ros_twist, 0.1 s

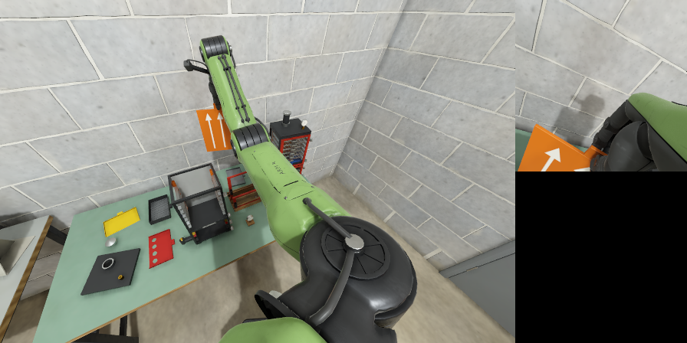R 679 -457 1371, 2 5 -100, 78 -63 -1, 0, tips 15 40 124, 23 54 125, 6 55 125, -10 38 59. Base. Head -48 44. Camera 106 -62 1660, 48 -53 -70, -74 -67 0

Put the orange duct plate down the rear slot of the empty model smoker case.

twist: {linear: {x: 0.052, y: 0.210, z: -0.021}, angular: {x: 0.00, y: 0.01, z: 0.34}}
gripper: {position: 0.000}
thumb: {thumb_x: 0.000, thumb_y: 0.000, thumb_z: 0.000}
index: {index_x: 0.000, index_y: 0.000, index_z: 0.000}
middle: {middle_x: 0.000, middle_y: 0.000, middle_z: 0.000}
ring: {ring_x: 0.000, ring_y: 0.000, ring_z: 0.000}
cmd_vel: {linear: {x: 0.000, y: 0.000}, angular: {z: 0.00}}
head: {pan: 0.00, tilt: 0.00}
